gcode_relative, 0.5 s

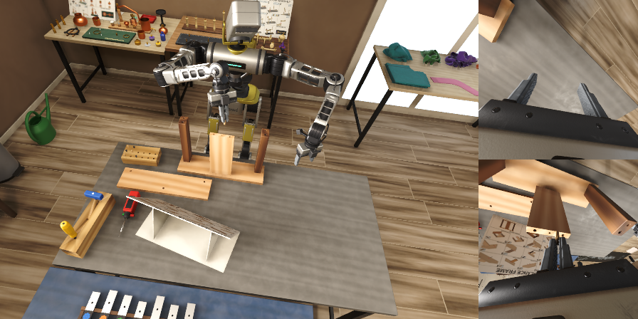R 474 21 1124, 32 20 -92, -52 86 1, 6. L 450 421 911, 0 0 -100, -49 87 0, 76. Base. Camera 1321 153 1921, -63 -4 -78, -15 99 8

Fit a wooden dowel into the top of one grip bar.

T1 G91 G1 X-8.9 Y121.4 Z1.0 A0.4 B-1.6 C13.5 S0.0
